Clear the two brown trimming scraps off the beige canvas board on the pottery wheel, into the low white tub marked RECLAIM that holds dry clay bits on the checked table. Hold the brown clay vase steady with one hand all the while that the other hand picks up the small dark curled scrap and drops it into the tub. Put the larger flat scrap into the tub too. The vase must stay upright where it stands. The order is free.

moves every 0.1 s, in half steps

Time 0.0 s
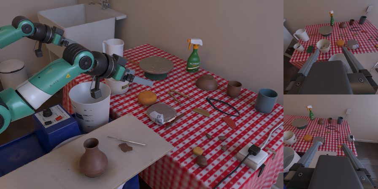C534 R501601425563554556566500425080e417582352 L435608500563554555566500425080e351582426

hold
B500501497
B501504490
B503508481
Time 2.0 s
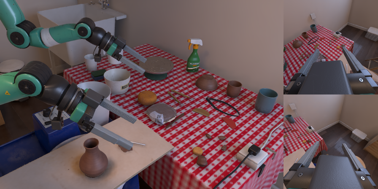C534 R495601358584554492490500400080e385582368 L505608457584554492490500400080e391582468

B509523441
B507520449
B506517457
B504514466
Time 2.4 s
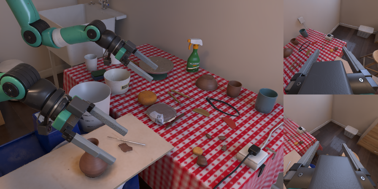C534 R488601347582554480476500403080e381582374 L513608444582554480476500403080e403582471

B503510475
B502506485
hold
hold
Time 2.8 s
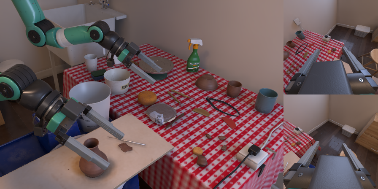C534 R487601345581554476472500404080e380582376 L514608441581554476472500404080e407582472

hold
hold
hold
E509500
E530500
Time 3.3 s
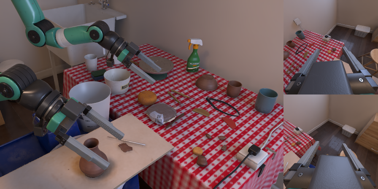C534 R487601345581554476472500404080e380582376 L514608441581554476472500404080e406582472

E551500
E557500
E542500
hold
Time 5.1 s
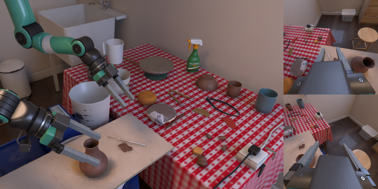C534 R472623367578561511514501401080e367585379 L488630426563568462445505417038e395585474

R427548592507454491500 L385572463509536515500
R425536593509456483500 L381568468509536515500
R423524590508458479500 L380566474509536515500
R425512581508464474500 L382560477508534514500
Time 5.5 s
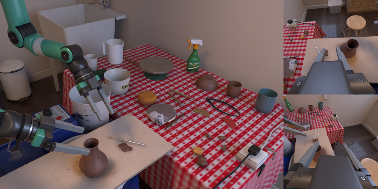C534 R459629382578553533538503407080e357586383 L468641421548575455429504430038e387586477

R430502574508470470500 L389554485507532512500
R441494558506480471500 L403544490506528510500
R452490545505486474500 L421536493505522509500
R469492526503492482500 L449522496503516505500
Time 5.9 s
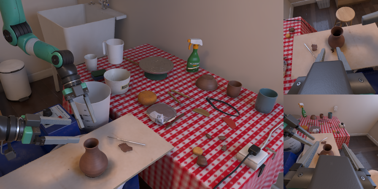C534 R449628391581539544548499412080e347586387 L453649419537579451419502441038e380586481

R483496515 L471514498
L489504497501504502500
L497502499
hold
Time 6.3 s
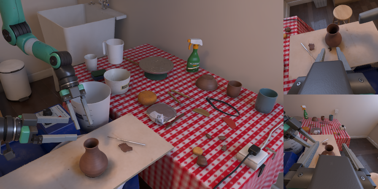C534 R448628392581537545549498413080e346585388 L450650419535580451417501444038e379586482

hold
R500504500 L500504500
R500514500e500516500 L500516500e500516500
R500532500e500534500 L500532500e500534500
R500550500e500550500 L500550500e500550500
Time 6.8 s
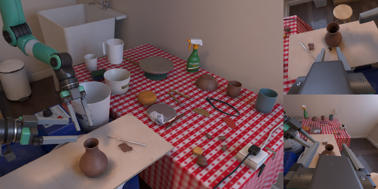C534 R448630392581537545549498413080e346587388 L450652419535580451417501444038e379588482

R500564500e502556499 L500564500e502556499
R500566500e502556499 L500566500e502556499
R500562500e502556499 L500562500e502556499
R500558500e500556500 L500556500e500554500
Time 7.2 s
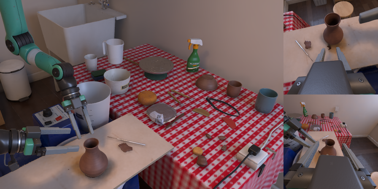C534 R448641392581537545549498413080e346597388 L450663419535580451417501444038e380597481

R500554500e500554500 L500554500e500554500
R500550500e498554501 L500550500e500554500
R500538500e495552503 L500540500e498554501
R500524500
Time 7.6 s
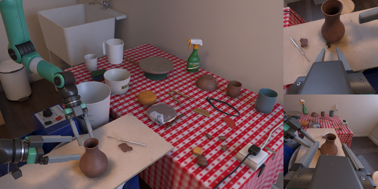C534 R448649392581537545549498413080e346606388 L450671419535580451417501444038e380606481

hold
R500502500
hold
hold
R504502502500500500494
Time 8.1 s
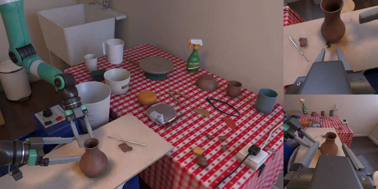C534 R448650392581537545549498413080e345608388 L450672419535580451417501444038e379608482

R521512511
R540522525501500502500
R560530534500498504500
R567534539500498507486
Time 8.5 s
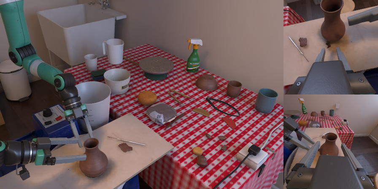C534 R452652395581537545549499413074e350608385 L450672419535580451417501444038e379608482

R564532537498498508500
R552526532
R534518522498500504500
hold
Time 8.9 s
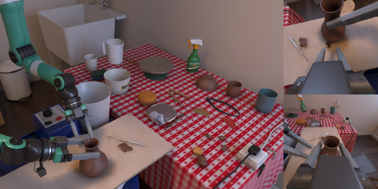C534 R462658401579540546550500414060e359609382 L450672419535580451417502444038e379608482

hold
R500502500500500500484
R500500500
hold
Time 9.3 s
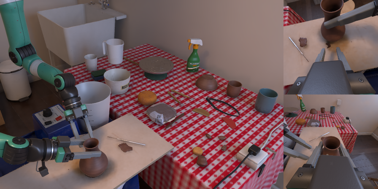C534 R463658402579541546550500414052e359608382 L450672419535580451417501444038e379608482

hold
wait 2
L518510494503504501497
L532522488506508503500
L539536479510510506500
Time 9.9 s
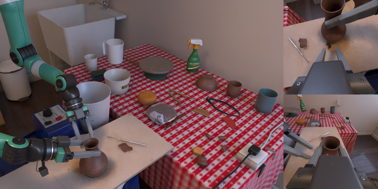C534 R463658401579541546550500414046e359608382 L452674418534580451416502445035e382609480

L533542478512508509500
L523540480511504510500
L515534482508502509500
L507522489506500506500
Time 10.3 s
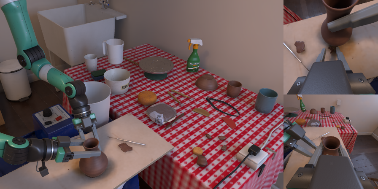C534 R463658402579541546550500414046e359608382 L457680415528585455414500448035e392608474

hold
hold
L500502500501500502465
L500500500
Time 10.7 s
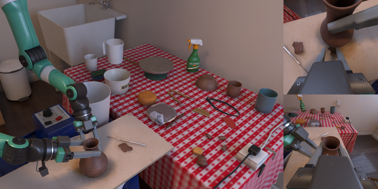C534 R463658402579541546550500414046e359608382 L457681414527586456414500448035e393608472

L500500500500500500500
hold
hold
hold
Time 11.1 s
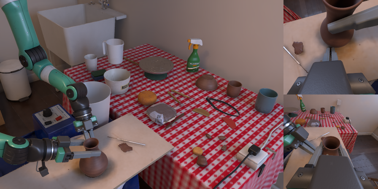C534 R463658402579541546550500414046e359608382 L457681414527586456414500448004e393608473

L499498503
L497488506495500496500
L494474513492500491500
L490462518487498487500
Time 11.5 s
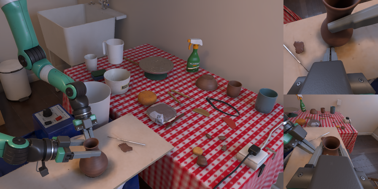C534 R463658401579541546550500414046e359608382 L457680414527585455414500448003e391608474

L488458519486498485500
L490468515
L495482508
L499492503498500497500
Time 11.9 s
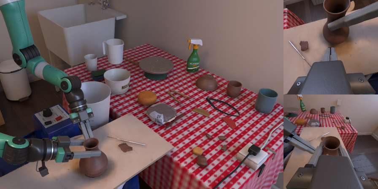C534 R463658402579541546550500414046e359608382 L455674417534580450415503447003e384609478

L500498500
hold
hold
L497474511502494492500
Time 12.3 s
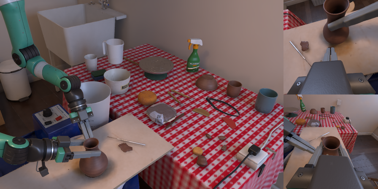C534 R463658402579541546550500414046e359608382 L455674417535579450415504447003e384609479

L496446525502488485500
L497420550505480476500
L502410571507472473500
L511412593507466473500
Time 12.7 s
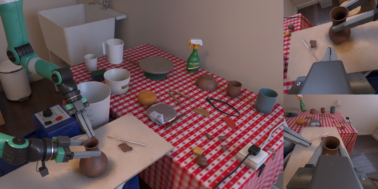C534 R463658401579541546550500414046e359608382 L455663424547576456421514440002e375608484

L517418611508464474500
L522432624508462479500
L525442632508460482500
L527454635507460484500
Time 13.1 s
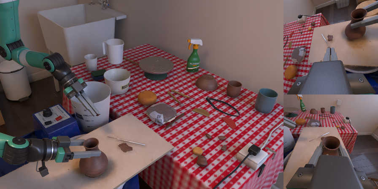C534 R463658401579541546550500414046e359608382 L458651443564571470437525426002e364605489

L527464640505460485500
L524474644505462488500
L523482645504462491500
L521490646502464492500
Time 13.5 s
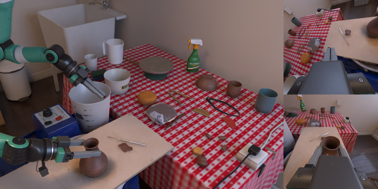C534 R463658401579541546550500414046e359608382 L462646465574566486456531415002e356603483

L519496647501464495500
L517504646500464496500
L515508647498464497500
L512514646498466497500
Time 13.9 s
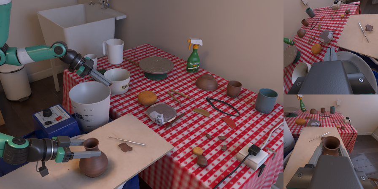C534 R463658401579541546550500414046e359608382 L465646489577564500475531408002e359604471

L509520645497466499500
L506526643496468500500
L505532641495468503500
L502538641493468504500
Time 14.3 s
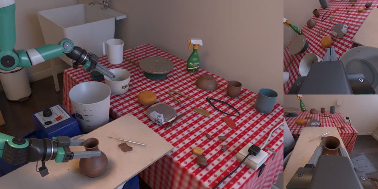C534 R463658401579541546550500414046e359608382 L466649509576564511490529405002e370607469

L501544639494468506500
L499550635491470508500
L498558631490472511500
L498566627487472513500
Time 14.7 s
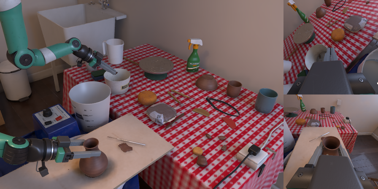C534 R463658401579541546550500414046e359608382 L467657534571567521506524403002e382609477

L498574622484474516500
L499582612480476521500
L501590599478478525500
L504588577476482526500
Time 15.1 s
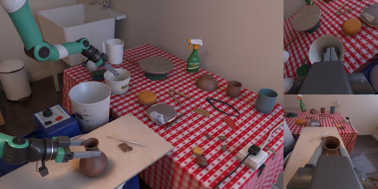C534 R463658401579541546550500414046e359608382 L467669551562575523517516403002e394607492

L507580554476488526500
L508564533478492522500
L507548517482496517532
L504530507488498512500
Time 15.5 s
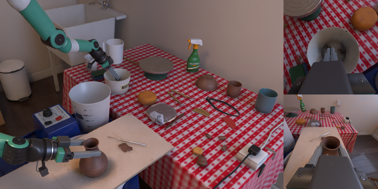C534 R463658402579541546550500414046e359608382 L468682560550585516522505403004e405599508

hold
hold
hold
hold
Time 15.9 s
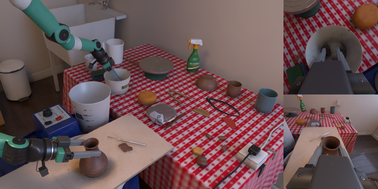C534 R463658401579541546550500414046e359608382 L468684560547587513522503403034e408597512

hold
hold
L497476495506500494500
L491452489513502487500
L490428471521504481500
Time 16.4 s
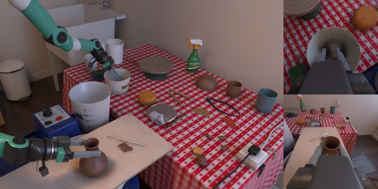C534 R463658402579541546550500414046e359608382 L468681560549586516522505403034e405600507

L494410450525508476500
L505404423525514476500
L513408400522518475500
L521422383518522480500
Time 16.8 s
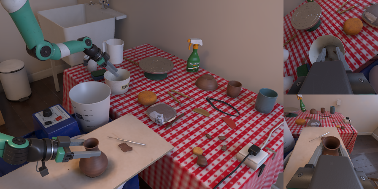C534 R463658402579541546550500414046e359608382 L468667549561576524517516403034e392607489

L527438373513524483517
L530452366509526488500
L530462362504528491500
L529472357503528494500
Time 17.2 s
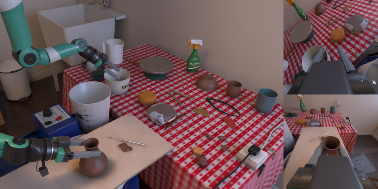C534 R463658401579541546550500414046e359608382 L472658528569570519506522403051e383609478

L528478355500528496500
L527486354499528498500
L526490355497528499500
L525496353498528501500
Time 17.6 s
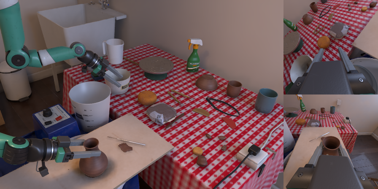C534 R463658401579541546550500414046e359608382 L477655505572569509491522403051e376608476

L522500352497528502500
L522504352498528504500
L519508352496528505500
L517512353494530506500
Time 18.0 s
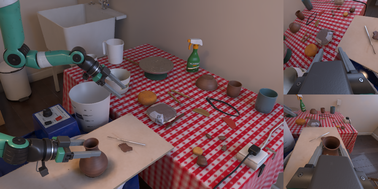C534 R463658401579541546550500414046e359608382 L480655484571570499478521405051e376608478

L515516352494530506500
L513520353493530509500
L512524351494528510500
L510528352494528513500
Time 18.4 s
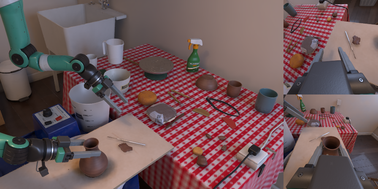C534 R463658402579541546550500414046e359608382 L483658457567573485461517410051e382609479

L510534355495530515500
L507540363496530516500
L507548375497528518500
L508552400498524520500
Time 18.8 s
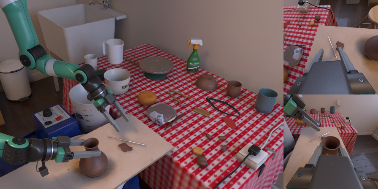C534 R463658402579541546550500414046e359608382 L484665435557578474446511417051e394608474

L508552428499518522500
L507540456500512516500
L505524476502508511500
L501512490
